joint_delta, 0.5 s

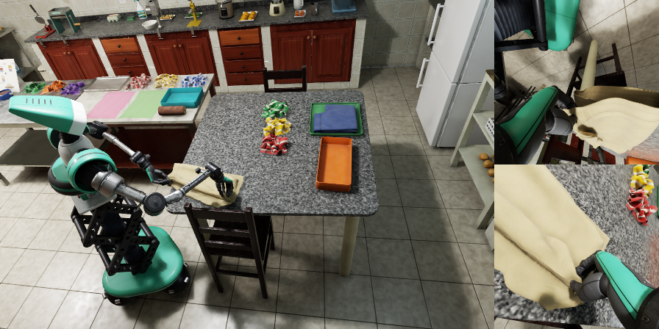R joints 40 45 -32 72 56 -75 -25, 527 -386 815, -28 -26 -92, 80 47 -38, 1, tips 16 43 122, 20 60 126, 3 59 126, -12 51 122, -27 53 109. L joints 45 46 -89 117 -149 30 54, 368 -38 812, 68 -70 -20, 46 20 87, 0, tips 8 -53 118, 20 -48 123, 4 -63 128, -13 -51 122, -28 -51 109. Torso joints 294. Base. Camera 48 -1497 2109, 38 63 -68, 78 -61 -13

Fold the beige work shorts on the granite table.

R500500499499499501499517t498485502i500502499m501503499r500510500l500510500 L500501500501500500500500t511480488i499514492m501518491r500501499l500500500 B500500500
